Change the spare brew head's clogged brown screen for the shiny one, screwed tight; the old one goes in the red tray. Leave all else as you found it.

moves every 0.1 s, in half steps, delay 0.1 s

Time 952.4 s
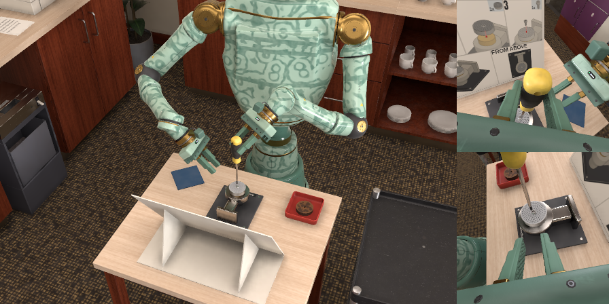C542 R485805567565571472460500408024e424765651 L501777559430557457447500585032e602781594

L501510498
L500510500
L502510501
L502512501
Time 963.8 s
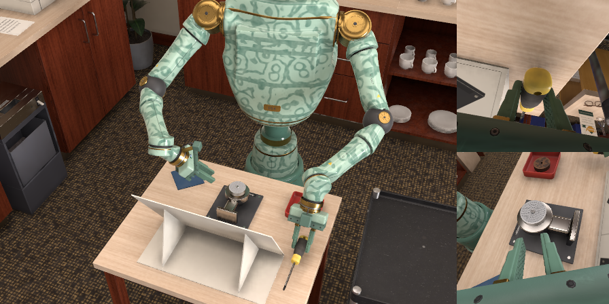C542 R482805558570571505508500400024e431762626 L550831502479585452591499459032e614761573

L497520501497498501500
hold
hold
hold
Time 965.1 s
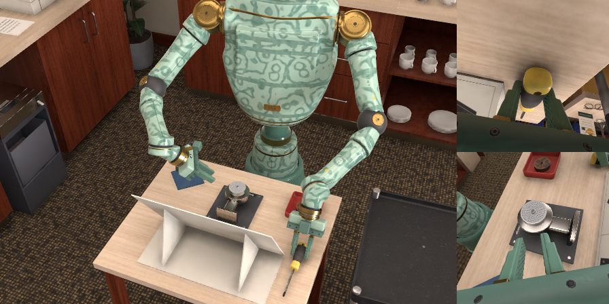C542 R482805558570571505508500400024e431762626 L550837501479584451592500460032e610764574

hold
hold
hold
hold
R497494501 L499498502500500500514
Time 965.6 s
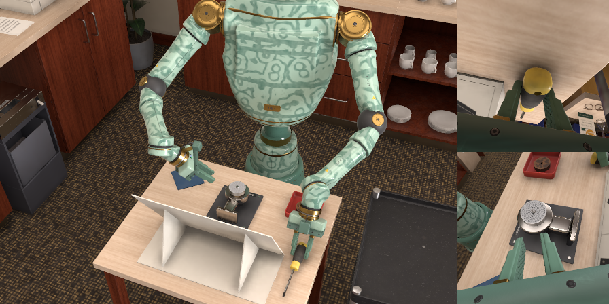C542 R482805558570571505508500400024e431762626 L550837501479585451592500460032e610763574

R494488500 L499496502500500500516
R492484499 L500486504
R491484501 L504472508500500500504
R489480500 L507456511
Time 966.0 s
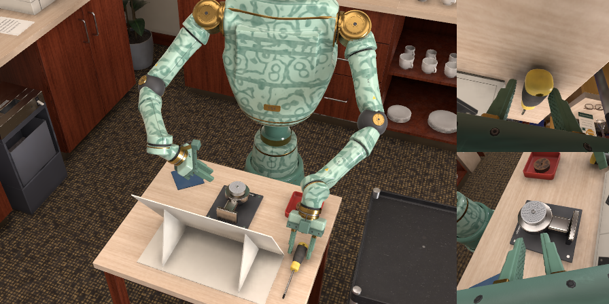C542 R481803557570571505508500400024e430761626 L549836502479585451592500460048e611763574

R487474500 L507444515500500500504
R483470500 L507440520
R481470499 L510440525
R484468498 L514436535
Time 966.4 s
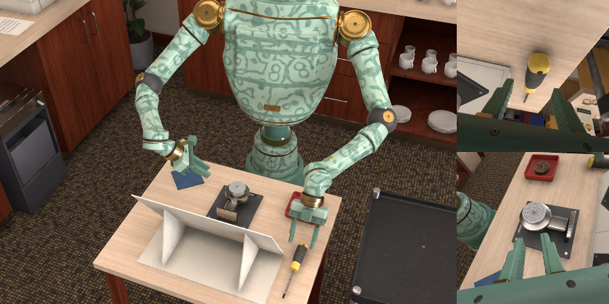C542 R478798557570571505508500400024e428758626 L551825505479585451592500460056e618761574

R485472499 L518430548
R487478501 L521430557
R491484501 L522436560
R494486500 L518452548
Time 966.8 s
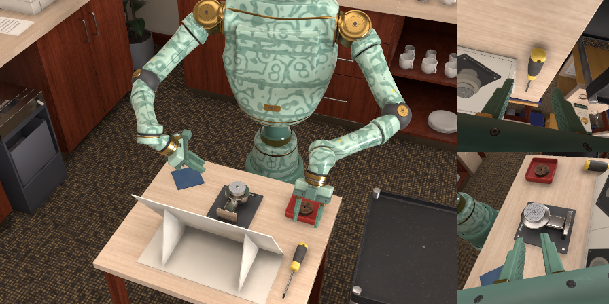C542 R475792557570571505508500400024e425755626 L555811514479585451592500460056e629757576

R494488500 L513468533
R496492500
L500496504
hold
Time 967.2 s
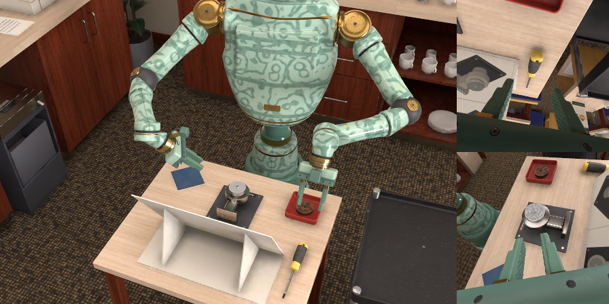C542 R474790557570571505508500400024e424754626 L557804522479585451592500460056e635754577

R500498500
hold
hold
hold
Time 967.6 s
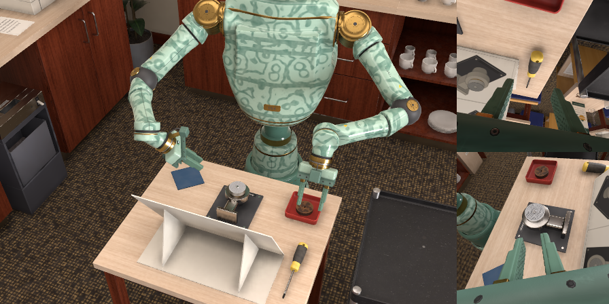C542 R474789557570571505508500400024e424753626 L557804522479585451592500460056e635754577

hold
hold
hold
hold
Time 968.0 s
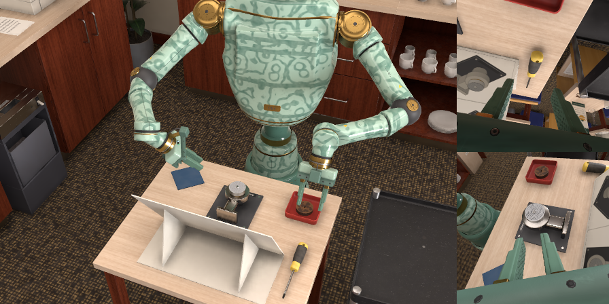C542 R474789557570571505508500400024e424753626 L557804522479585451592500460056e635754577

done
